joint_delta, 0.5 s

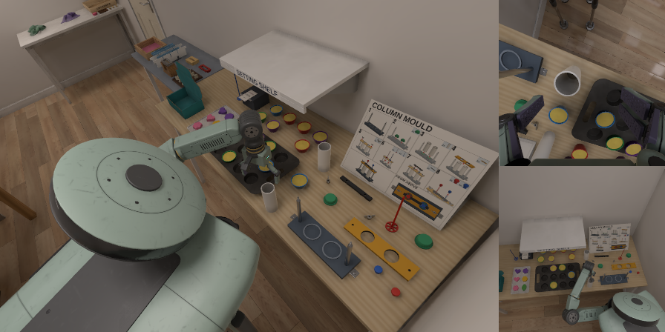R joints -82 110 61 125 56 101 126, 541 68 987, -1 0 -100, -3 100 0, 117. Torso joints 593. Base. Camera 51 -365 1764, 49 48 -73, 54 -82 -18

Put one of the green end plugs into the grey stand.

R717524600407519471283445 B500500500
